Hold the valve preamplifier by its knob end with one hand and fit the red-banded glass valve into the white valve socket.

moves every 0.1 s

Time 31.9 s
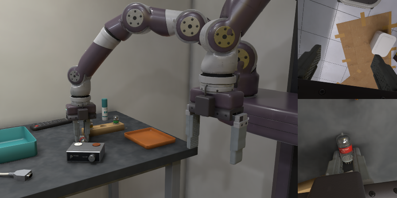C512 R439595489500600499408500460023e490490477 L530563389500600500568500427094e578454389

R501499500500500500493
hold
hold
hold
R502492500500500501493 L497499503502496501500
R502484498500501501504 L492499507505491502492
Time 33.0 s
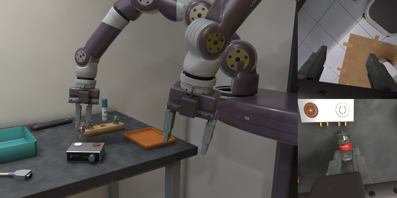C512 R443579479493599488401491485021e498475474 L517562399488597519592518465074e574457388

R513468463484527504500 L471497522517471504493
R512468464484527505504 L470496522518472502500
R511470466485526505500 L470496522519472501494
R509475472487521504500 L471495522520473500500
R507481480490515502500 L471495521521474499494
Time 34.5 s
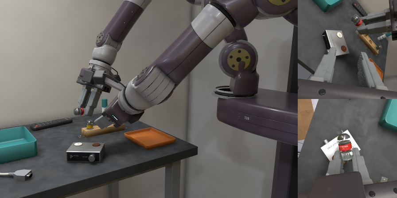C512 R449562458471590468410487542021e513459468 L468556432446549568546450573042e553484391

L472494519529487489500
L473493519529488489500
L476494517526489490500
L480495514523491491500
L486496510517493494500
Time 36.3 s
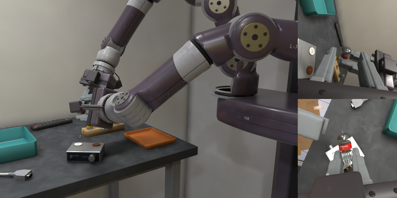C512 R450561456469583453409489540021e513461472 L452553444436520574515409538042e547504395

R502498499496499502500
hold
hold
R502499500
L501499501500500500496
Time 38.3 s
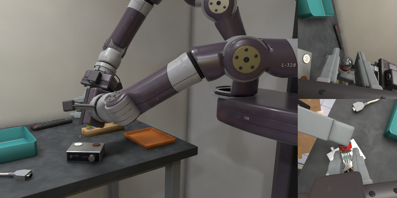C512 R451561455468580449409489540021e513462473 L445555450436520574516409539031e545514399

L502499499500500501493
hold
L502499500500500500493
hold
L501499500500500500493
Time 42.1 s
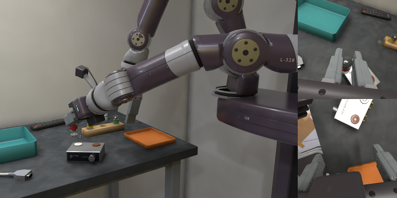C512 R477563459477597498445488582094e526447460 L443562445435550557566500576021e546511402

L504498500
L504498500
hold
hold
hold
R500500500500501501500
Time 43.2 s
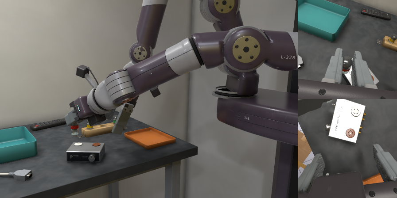C512 R468571457459591500464484592094e518452458 L443562445435550556565500576021e546509402

R481518495493518520500
R484515495491518521500e477528492 Le499501500
R489511496490516521500e480529493
R494506497490513520500e483529493 Le500501500
R499503497491511517500e487525494 Le499501500
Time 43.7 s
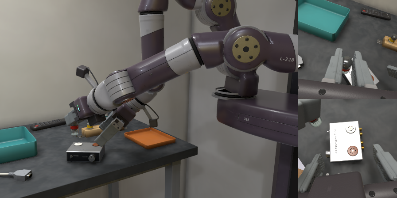C512 R461578455433574502495492600094e507466454 L443562445435550557565500576021e546509402

R501501498493508513500
R502500498495504508500
R501499499498502504500
hold
R502499500500500501500
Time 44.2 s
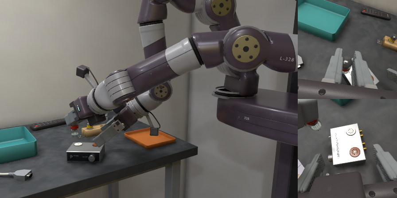C512 R461578454424565503504500600094e504472452 L443562445435550557565500576021e546509402

hold
hold
R500503500
R499508500500499500500
R499513500
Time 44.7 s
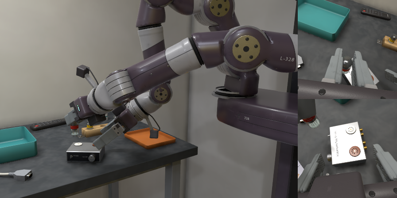C512 R461580454424564503503500600094e503474452 L443562445435550557565500576021e546509402

R499516500
R501517499500499500500
R501515499
R501510500
R502506500
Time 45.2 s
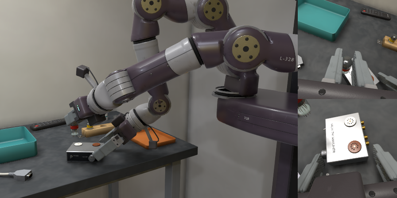C512 R460589454424564502502500600094e498483452 L443562445435550557565500576021e546509402

R502502500
R501500500
hold
hold
R501498500500500501494
hold
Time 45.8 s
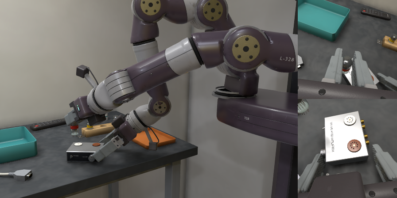C512 R460590454423564502502500600088e497484452 L443562445435550557565500576021e546509402

R502499500500500500494
hold
R501499500500500500494
hold
R501499500500500500494
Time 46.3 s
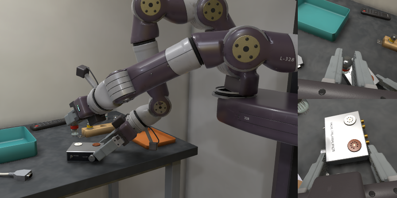C512 R460590454423564502502500600076e497484452 L443562445435550557565500576021e546509402

hold
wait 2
R505499498500495500494 L502506507
R508499497500490500500 L503513514
R510499498500487500500 L503516517
R511499497500485500500 L502514516501501501500
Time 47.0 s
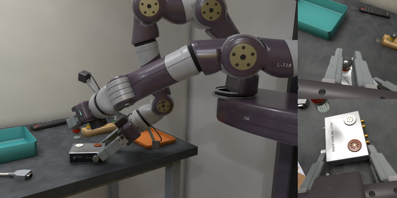C512 R463590453424564492490500599075e497484458 L444566450435551557566500575021e546514405

R511499497500486500500 L502509509
R509499497500488500500
R506499498
R504499499500498500500
hold
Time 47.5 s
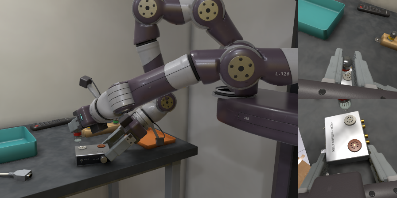C512 R466590452426564479473500596075e498484465 L444569453435550558566500575021e546519405

hold
L506502503
L509505505499501500500
L509506504
L507505502500501500500
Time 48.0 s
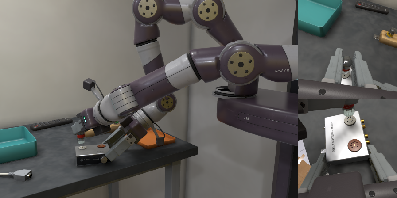C512 R466590452426564479473500596075e498484465 L446572454436550558567500574021e546517406

L505504501
L504504500
L503503500
hold
hold
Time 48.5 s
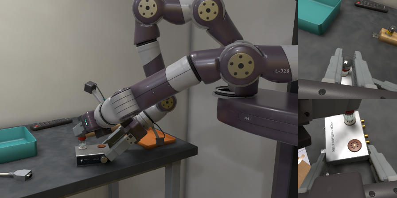C512 R466590452426564479473500596075e498484465 L446573455436550558567500574021e546518406

L502501499
L502504499
L502507499
L502509500
L502511499
L503511499
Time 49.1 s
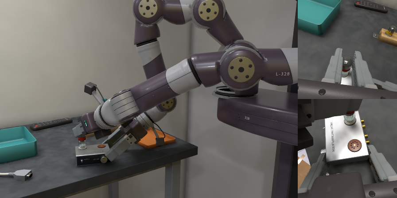C512 R466590452426564479473500596075e498484465 L446574455436549559568500574021e546520406

L503512499
L503512499
L504512499499500499500
L504513499
hold
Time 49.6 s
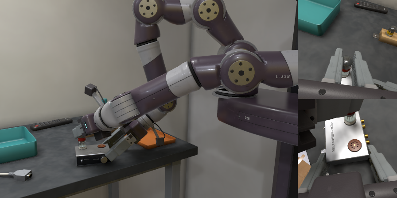C512 R466590452426564479473500596075e497484465 L446574455435548559568500573021e546522406

L504513498499500498500
hold
hold
hold
L505513498
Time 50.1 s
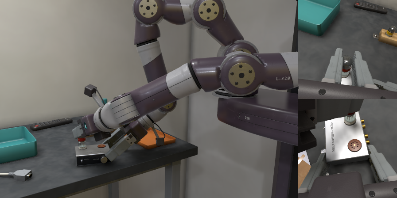C512 R466590452426564479473500596075e497485465 L446574455435547560568500573021e546523406

L507513497
L507514496
L507514497498500497504
L506513498
L505513498
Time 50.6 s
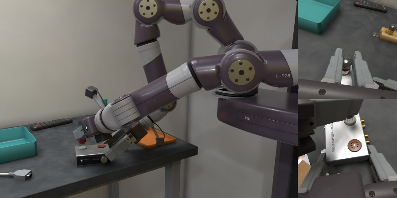C512 R466590452426564479473500596075e497485465 L447576454436548560568500573021e546521406

hold
L505514498
hold
hold
L503503499499500499500
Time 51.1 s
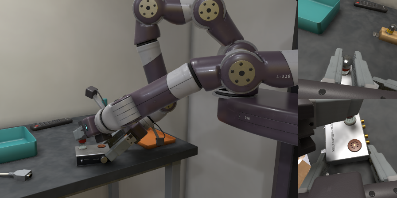C512 R466590452426564479473500596075e497485465 L447576454436547560568500573021e546522406

L504506499498499498500
L504504499
L505501499
hold
R501499500
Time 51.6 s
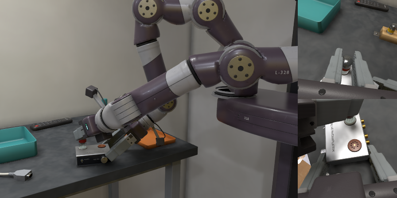C512 R466590452426564479473500596075e498484465 L447576454435549559567500574021e546519406

hold
hold
L503499499
L503498499
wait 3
L503497500
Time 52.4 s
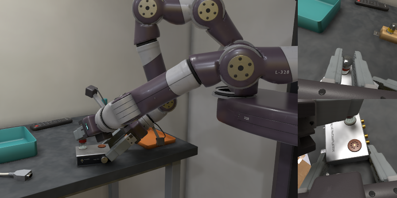C512 R466590452426564479473500596075e498484466 L447576454436549559568500574021e546519406

L502496500
hold
hold
hold
L503496499
L503495499
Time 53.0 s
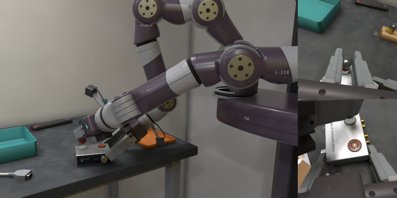C512 R466589452426564479473500596075e498484466 L447575454436550559568500574021e546519406

hold
hold
hold
L502499500
R501500500500500499519 L502500500501500500519
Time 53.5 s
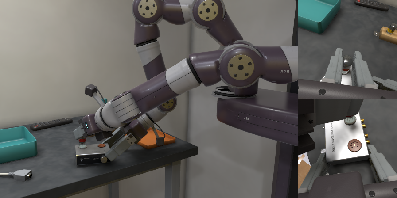C512 R466590452426564479473500596075e498484466 L447575454436550559568500574021e546519406

hold
L503499499500500500500
hold
R502498500
R502494500 L504496498
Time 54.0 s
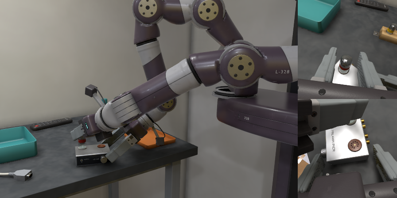C512 R466589452426564479473500596094e498484466 L447575454436550559568500574040e546519406

R502488500 L507491495
R505481503 L512483491
R509476507 L513476487
R519479516 L503469483
R527484524 L491466480
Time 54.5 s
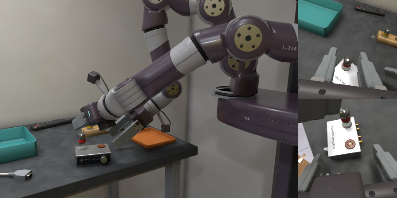C512 R472580457426564479473500596094e504475470 L449563447436549559567500574040e547504403

R528488525 L484466480
R524491521 L483469483
R517493515 L488477487
R511495509 L493486491
R506497504 L497493495
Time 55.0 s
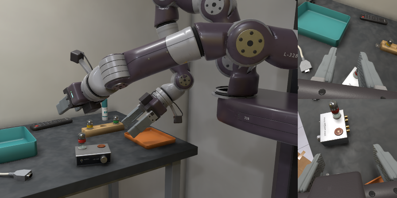C512 R481576466426564479473500596094e512471484 L442552440436550559568500574040e546506398

hold
L502498500
hold
hold
hold
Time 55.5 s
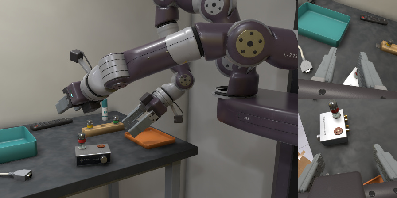C512 R481576466426564479473500596094e513471484 L442551440436549559568500574040e546507398

hold
hold
hold
hold
hold
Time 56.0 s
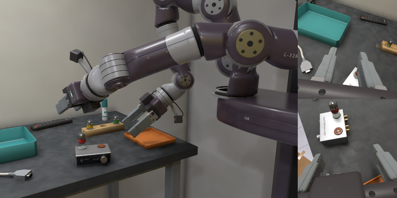C512 R481576466426564479473500596094e513471484 L442551440436549559568500574040e546507398

done
